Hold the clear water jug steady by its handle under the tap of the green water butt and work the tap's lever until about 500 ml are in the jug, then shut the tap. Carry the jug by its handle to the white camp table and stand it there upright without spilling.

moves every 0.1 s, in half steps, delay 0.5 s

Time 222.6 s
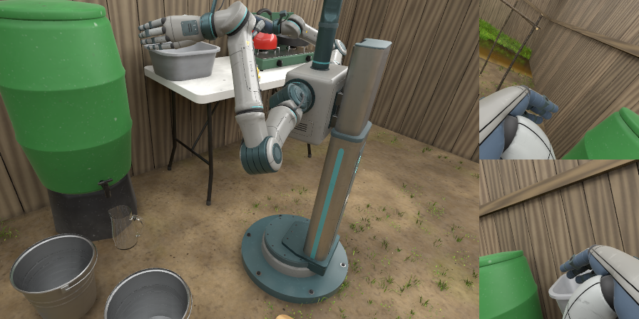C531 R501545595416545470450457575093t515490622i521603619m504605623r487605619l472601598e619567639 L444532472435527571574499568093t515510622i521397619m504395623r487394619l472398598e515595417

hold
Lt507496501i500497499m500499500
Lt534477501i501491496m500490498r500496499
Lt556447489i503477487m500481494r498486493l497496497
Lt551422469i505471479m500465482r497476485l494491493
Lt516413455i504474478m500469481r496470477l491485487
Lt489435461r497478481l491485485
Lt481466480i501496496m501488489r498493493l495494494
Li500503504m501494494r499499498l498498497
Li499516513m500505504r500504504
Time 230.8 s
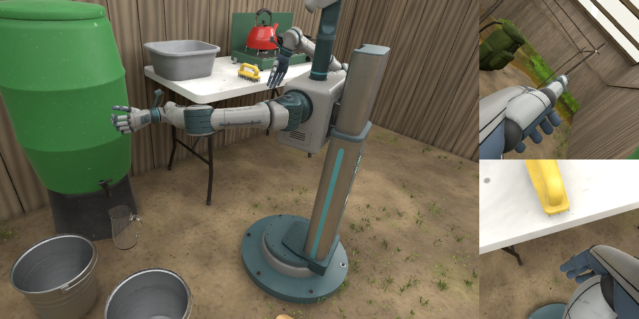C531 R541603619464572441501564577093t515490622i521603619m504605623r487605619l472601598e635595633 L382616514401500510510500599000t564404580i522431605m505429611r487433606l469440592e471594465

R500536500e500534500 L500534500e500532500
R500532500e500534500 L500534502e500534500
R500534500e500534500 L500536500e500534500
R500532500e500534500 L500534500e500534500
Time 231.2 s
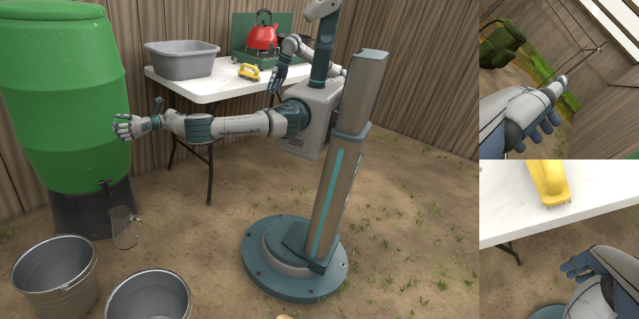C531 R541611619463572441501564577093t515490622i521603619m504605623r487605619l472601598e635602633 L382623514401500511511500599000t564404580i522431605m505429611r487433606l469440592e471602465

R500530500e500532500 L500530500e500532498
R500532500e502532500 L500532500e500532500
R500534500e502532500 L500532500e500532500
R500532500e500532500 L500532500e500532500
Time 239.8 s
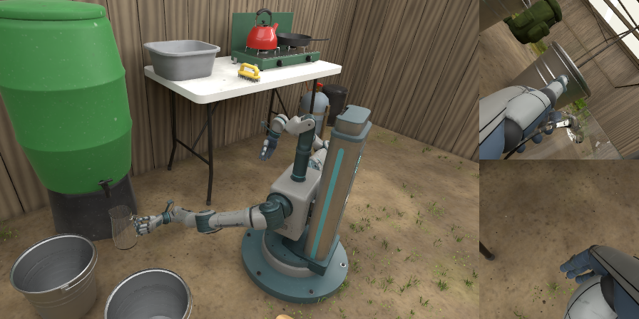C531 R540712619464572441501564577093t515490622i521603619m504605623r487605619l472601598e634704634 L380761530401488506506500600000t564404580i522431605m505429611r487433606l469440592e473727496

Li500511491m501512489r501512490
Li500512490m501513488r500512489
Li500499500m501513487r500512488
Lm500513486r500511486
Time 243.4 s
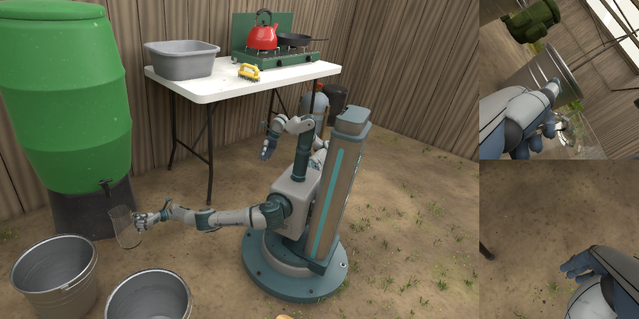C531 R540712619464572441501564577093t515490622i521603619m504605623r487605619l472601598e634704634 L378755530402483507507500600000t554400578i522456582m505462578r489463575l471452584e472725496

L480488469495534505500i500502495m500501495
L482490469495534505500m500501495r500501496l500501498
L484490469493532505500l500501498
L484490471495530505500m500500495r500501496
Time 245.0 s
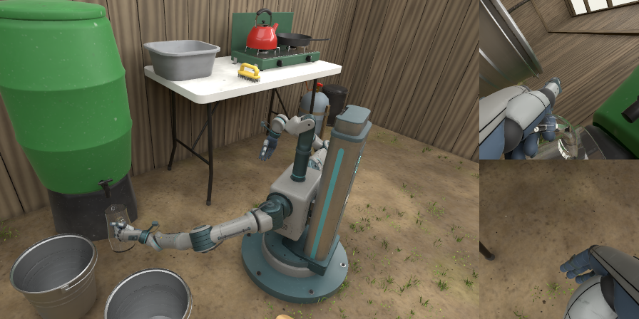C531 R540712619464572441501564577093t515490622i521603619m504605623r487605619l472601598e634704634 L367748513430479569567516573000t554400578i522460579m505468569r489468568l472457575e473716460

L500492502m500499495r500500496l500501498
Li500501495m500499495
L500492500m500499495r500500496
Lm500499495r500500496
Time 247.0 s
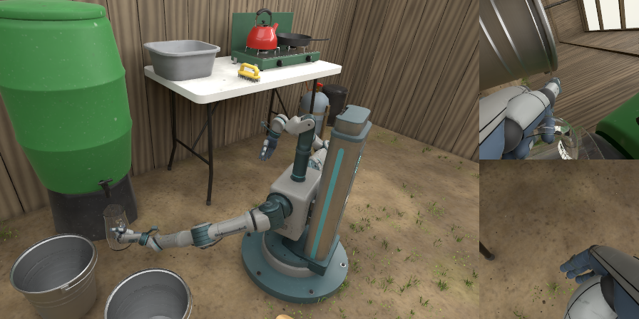C531 R540712619464572441501564577093t515490622i521603619m504605623r487605619l472601598e634704634 L364754514429463559562506578000t554400578i521462578m505473557r489473557l472459572e472726475

L504502497494498491500t509504502i501476527m500468548r499473542l499486517e501492473
L506502497493498485500i501473526m500463546r498462544l498485517
L507506495492498481500t506503501i501477516m500468527l498488511
L507506493490498480500m500484509r499483510l499492505
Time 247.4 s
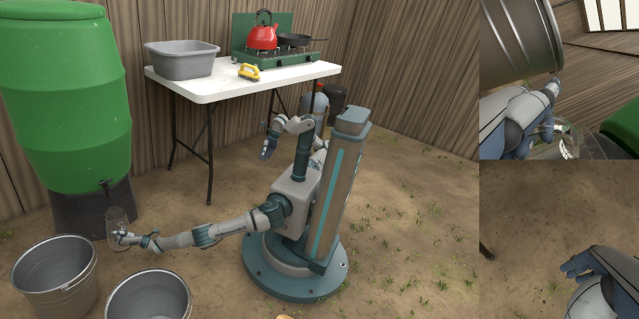C531 R540712619464572441501564577093t515490622i521603619m504605623r487605619l472601598e634704634 L365757513429462559562506578000t554400578i521462576m505473557r489474555l472459572e473727476

L509506494490498480500i500495502m500490503r500493503
L509506494490498480500l500497502
L506506497493500485500i500499500
hold
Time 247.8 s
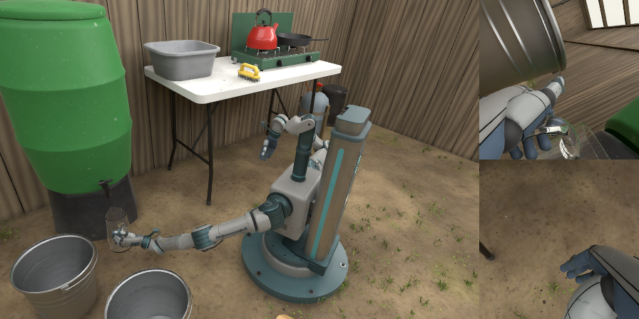C531 R540712619463572441501564577093t515490622i521603619m504605623r487605619l472601598e634704633 L366759512426469559561505579000t561403580i522443600m505449601r489452595l471448587e473726471

L500500498500500498500
L496498493
L494500489
L491502485
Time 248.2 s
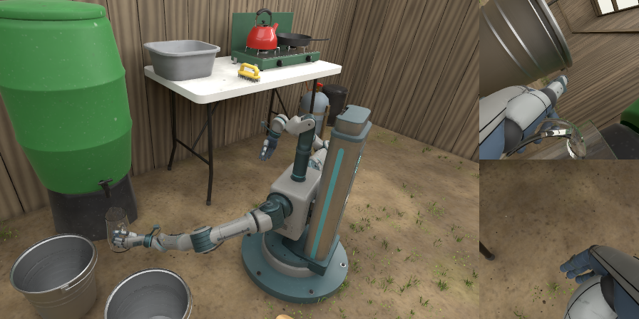C531 R540712619463572441501564577093t515490622i521603619m504605623r487605619l472601598e634704633 L368760511421485559560501580000t564404580i522431605m505430610r488434606l470440592e473720463

L489500486
L491500487
L495500493
hold
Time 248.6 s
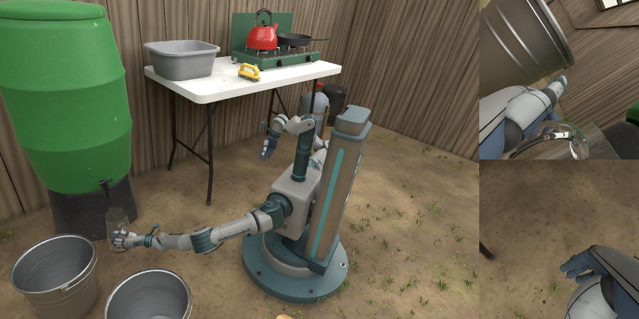C531 R540712619463572441501564577093t515490622i521603619m504605623r487605619l472601598e634704633 L368761510421488560560500580000t564404580i522431605m505428611r488433606l470440593e474719461

hold
hold
hold
hold
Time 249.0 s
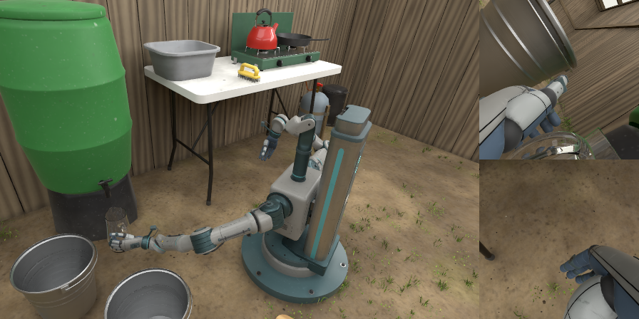C531 R540712619463572441501564577093t515490622i521603619m504605623r487605619l472601598e634704634 L366761507421488560560500580000t564404580i522431605m505428611r488433606l470440593e474719461

L500502500
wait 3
L498488488
L495474476500502498500
L496450468497508494500
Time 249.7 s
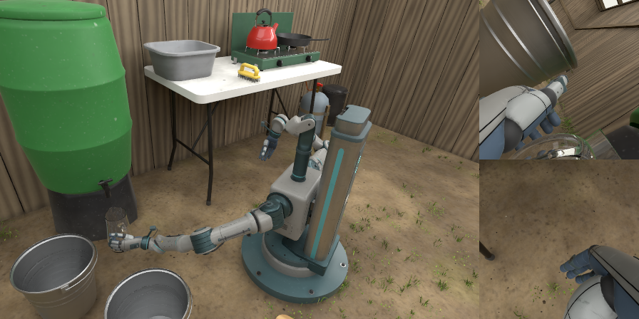C531 R540712619463572441501564577093t515490622i521603619m504605623r487605619l472601598e634704634 L365761507421488560560500580000t564404580i522431605m505428611r488433606l470440593e474719461

L498434470494518489500
L501422475491524485500
L506424487491528483500
L507426493488530482500
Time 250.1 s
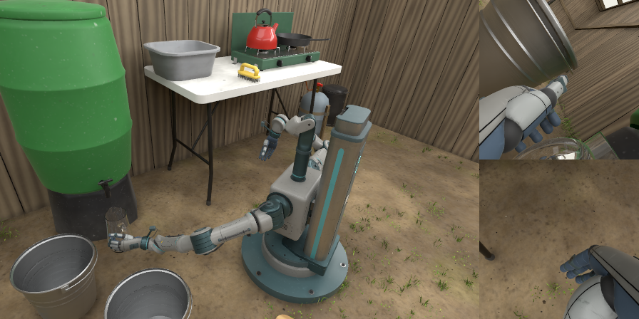C531 R540712619464572441501564577093t515490622i521603619m504605623r487605619l472601598e634704633 L365760505421488560560500580000t564404580i522431605m505428611r488433606l470440593e474719460

L509434496488532480500
L515444505488532480500
L522454516490530482500
L522466518491524485500
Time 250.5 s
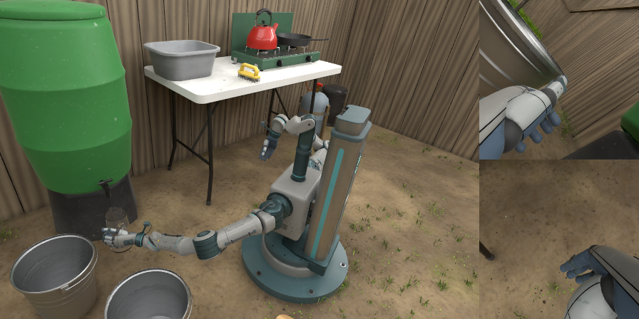C531 R540712619463572441501564577093t515490622i521603619m504605623r487605619l472601598e634704633 L365746500429498570570497571000t564404580i522431605m505428611r488433606l470440593e478710447

L518476517492520489500
L516482517494518489500
L516482521496518489500
L516478519494518489500
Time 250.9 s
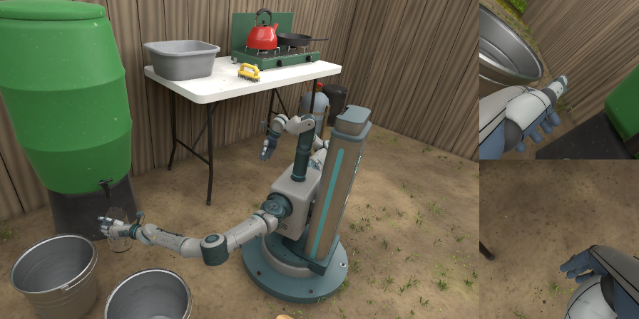C531 R540712619463572441501564577093t515490622i521603619m504605623r487605619l472601598e634704633 L368733501447513584583491554000t564404580i522431605m505428611r488433606l470440593e486704436

L517478515494518489500
L516474511493518487500e498414533
L520474517491522483500
L523464524489528484500
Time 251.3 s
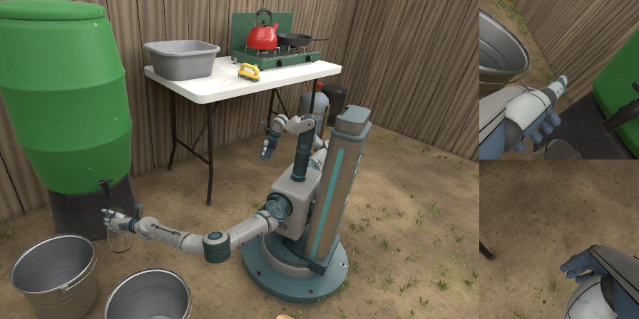C531 R540712619464572441501564577093t515490622i521603619m504605623r487605619l472601598e634704634 L373730505460521589589486543000t564404580i522431605m505428611r488433606l470440593e488698434

L528470527488530482500
L528470529490530480500
L527468531490528480500
L521468535490528482500
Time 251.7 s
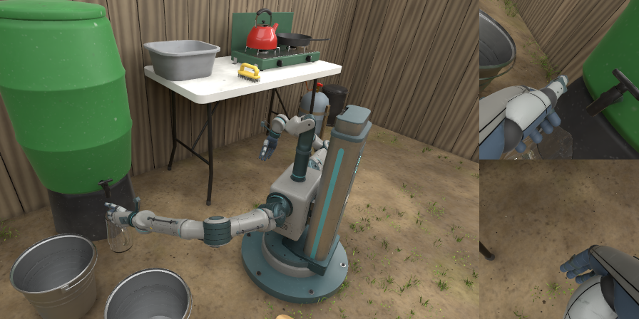C531 R540712619464572441501564577093t515490622i521603619m504605623r487605619l472601598e634704634 L378724510477528593593478529000t564404580i522431605m505428611r488433606l470440593e487683438

L503468536493520487500
L488474533
L487482525498502498500
L491490514
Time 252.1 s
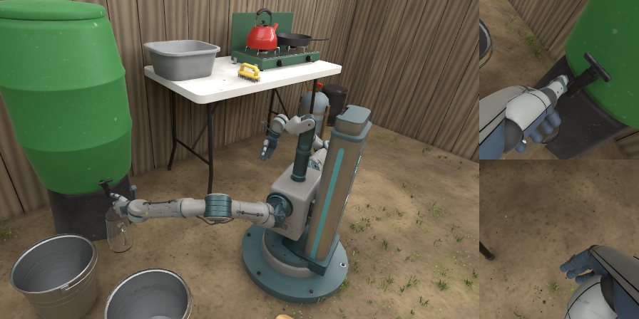C531 R540712619464572441501564577093t515490622i521603619m504605623r487605619l472601598e634704634 L384718515499535593594469513000t564404580i522431605m505428611r488433606l470440593e487668450

L495496507
hold
hold
L498500500
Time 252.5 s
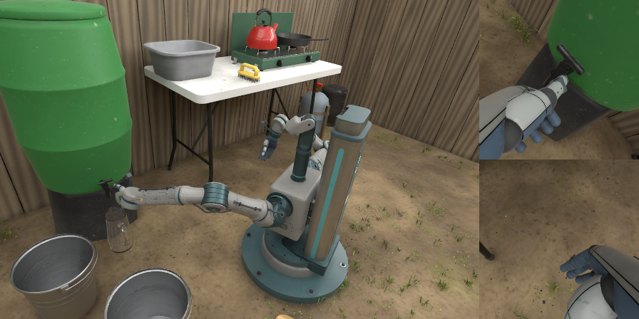C531 R540712619464572441501564577093t515490622i521603619m504605623r487605619l472601598e634704634 L385711523515540591592460502000t564404580i522431605m505428611r488433606l470440593e484664461

L493500505
L488500513
L483500518
L480498522
L484500522
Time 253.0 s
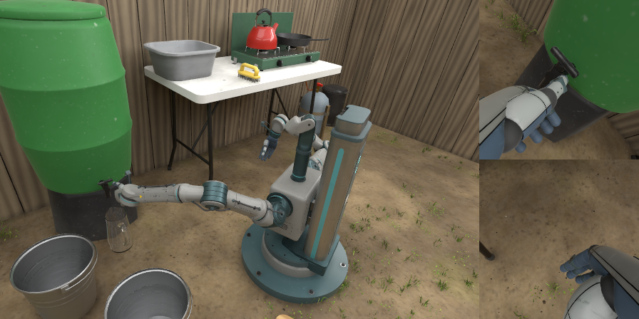C531 R540712619464572441501564577093t515490622i521603619m504605623r487605619l472601598e634704634 L384710524516540590592460502000t564404580i522431605m505428611r488433606l470440593e483664463

L488500521
L491500516
L498502509
L517510482503496504500
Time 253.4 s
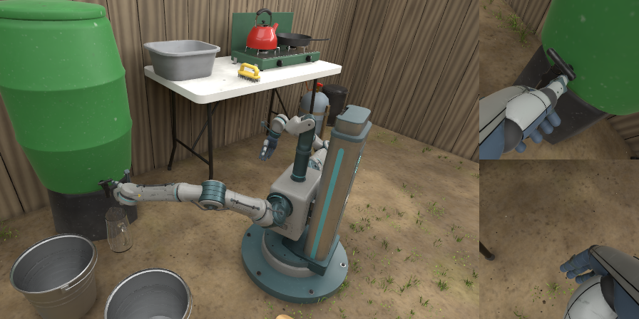C531 R540712619463572441501564577093t515490622i521603619m504605623r487605619l472601598e634704634 L382710526516540590592460502000t564404580i522431605m505428611r488433606l470440593e481666466

L532520457504490507500
L521528451507480513500
R500500500 L498536458509474517500
L486540458510472518500
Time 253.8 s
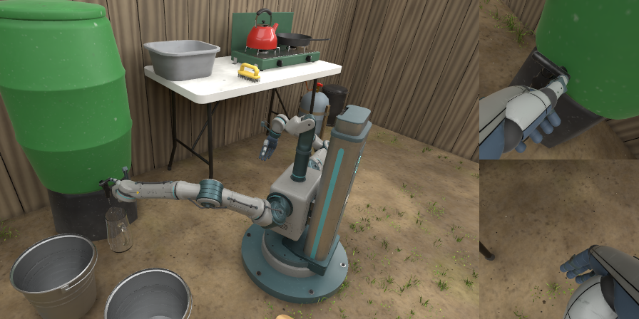C531 R540712619464572441501564577093t515490622i521603619m504605623r487605619l472601598e634704634 L379709531515540590592460502000t564404580i522431605m505428611r488433606l470440593e478668470

L482538459510470518500
L482536461510470518500
R500500500 L483538465510470518500
L484532471509474517500
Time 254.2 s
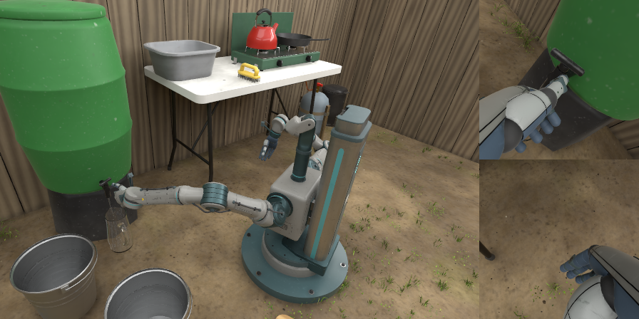C531 R540712619463572441501564577093t515490622i521603619m504605623r487605619l472601598e634704634 L382713524506538592593465509000t564405580i522431605m505428611r488433606l470440593e484665460

L487524476507480513500
L489520478506482511500
L489522476506482511500
L488524470509480513500
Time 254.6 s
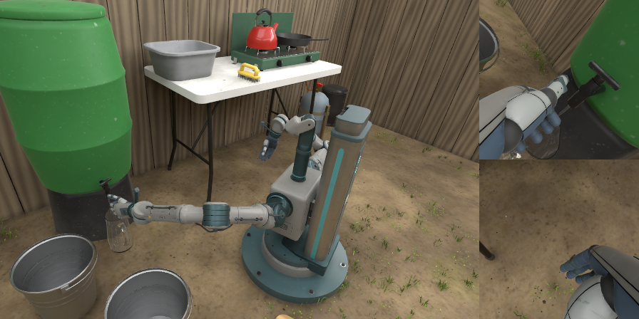C531 R540712619463572441501564577093t515490622i521603619m504605623r487605619l472601598e634704634 L378721516481530593594477527000t564405580i522431605m505428611r488433606l470440593e486676445

L486520472509480515500
L485528474509478515500
L485536474510474518500e485512515
L484550481510470520500
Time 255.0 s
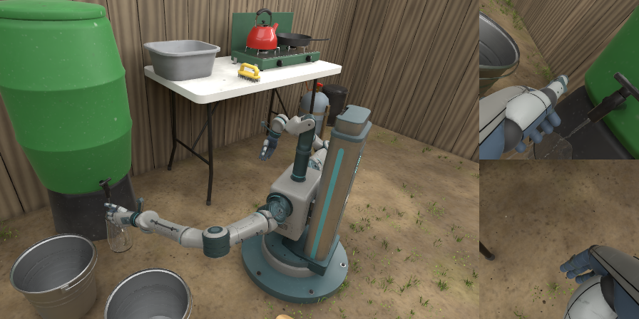C531 R541712619463572441501564577093t515490622i521603619m504605623r487605619l472601598e634704633 L375727510463523590590485541000t564405580i522431605m505428611r488433606l470440593e487696435

L487564494512470520500
L490580510512470518500
L491588518510468520500
L495586525509472517500
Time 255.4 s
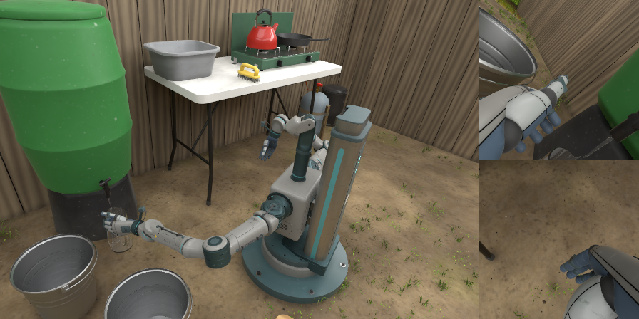C531 R540712619463572441501564577093t515490622i521603619m504605623r487605619l472601598e634704634 L371732503447514584583491554000t564405580i522431605m505428611r488433606l470440593e488704434

L498580533506482509500
L503556534503490506500
L509530533
L512508528
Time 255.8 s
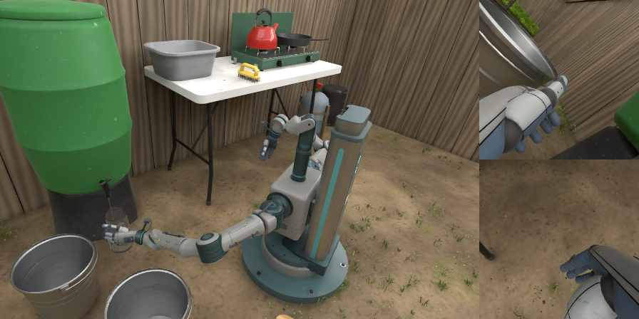C531 R541712619464572441501564577093t515490622i521603619m504605623r487605619l472601598e634704633 L367745500429498571571497571000t564405580i522431605m505428611r488433606l470440593e481709443

L516500529
L516498528
L512498520
L508500511
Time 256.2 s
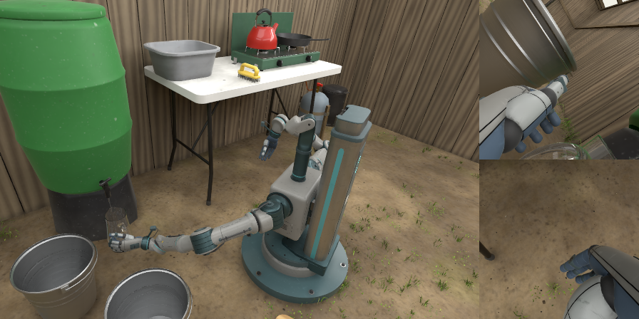C531 R540712619464572441501564577093t515490622i521603619m504605623r487605619l472601598e634704633 L367760506421488560560500580000t564405580i522431605m505428611r488433606l470440593e474718460

hold
L500500502
Li500512493m500514493r501512493
Lm500514492r501513492
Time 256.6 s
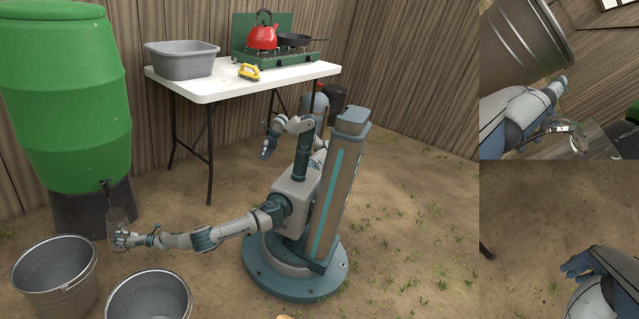C531 R540712619464572441501564577093t515490622i521603619m504605623r487605619l472601598e634704633 L370761512420488559560500580000t564405580i522431605m505428611r488433606l470440593e473718462

Li499512492m500513492r500512492
Li499512491m500513490r500512490
Li499512490m500513489r500512489
Li500499501m500513487r501512488
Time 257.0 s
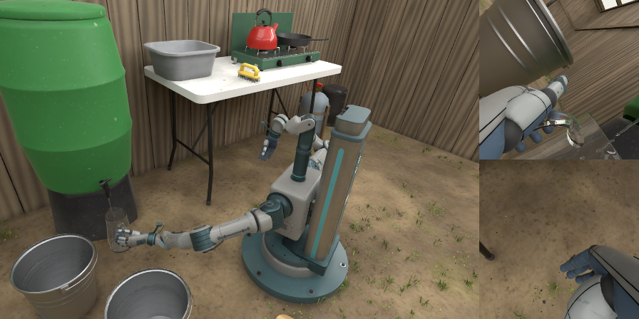C531 R540712619464572441501564577093t515490622i521603619m504605623r487605619l472601598e634704633 L371761513420488559560500580000t564405580i522431605m505428611r488433606l470439593e473718462

Lm500512485r500512486
Li500500499m500499500r500499500l500502499
Lt499499500i500501499m500500499r500499500
Lt497498499i500502498m500500499r500500499l500503499
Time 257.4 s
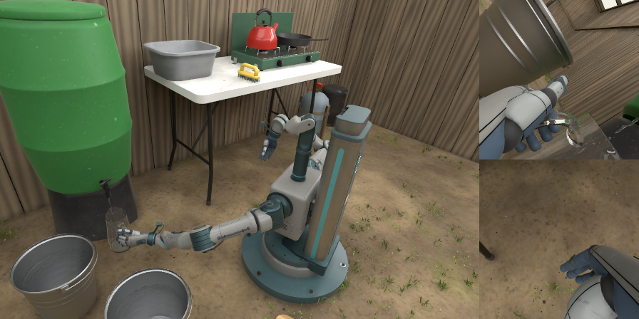C531 R541712619463572441501564577093t515490622i521603619m504605623r487605619l472601598e634704633 L371761514420488559560500580000t564405580i522446596m505445601r488449596l470439593e473718462

Lt496498499i500502497m500501497r500501498l500503498
Li500503496m500501497r500501497l501503498
Lt496498499i500503496m500501496r500501497l501503498
Lt495498499i500503496m500502496r500501496l501503498
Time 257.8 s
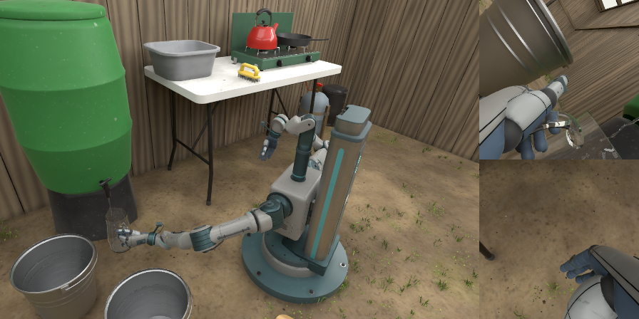C531 R541712619463572441501564577093t515490622i521603619m504605623r487605619l472601598e634704633 L371761514420488559560500580000t564405580i522447596m505459586r489462582l470440592e473718462

Lt495498499i500502497l500501499
Lt496499499i500501498m500501498l500501499
L500500500i500501498m500501498r500501498
L498500502m500501498
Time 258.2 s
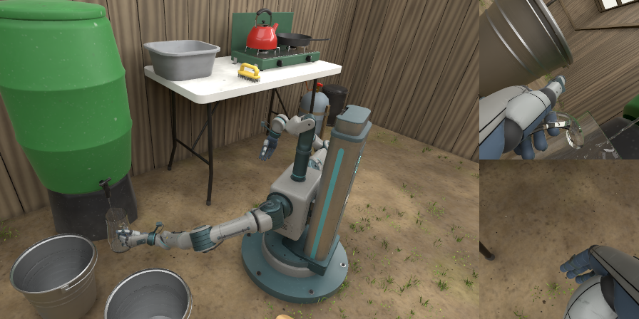C531 R541712619463572441501564577093t515490622i521603619m504605623r487605619l472601598e634704633 L371761514420488559560500580000t561402579i522450591m505458586r489461582l470444590e473718462

L496500503m500501498l500501499
L496500503i500501498m500501498r500501498
L494500503i500501498m500501498
Lm500500499r500499500l500502499
